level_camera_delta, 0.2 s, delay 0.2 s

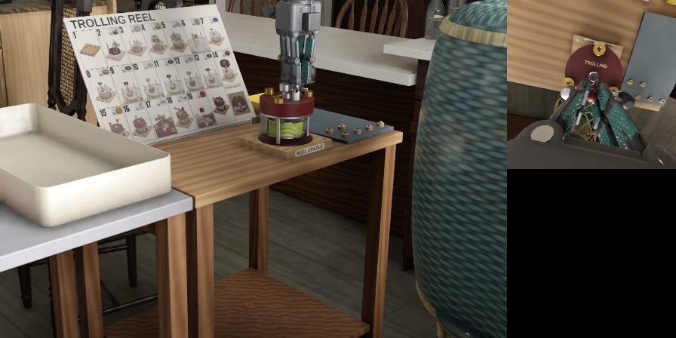R 91 310 1510, -1 100 0, 78 1 63, 17. Camera 473, 0 33 95, 100 -1 0

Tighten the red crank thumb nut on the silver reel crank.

R500499500501542500492
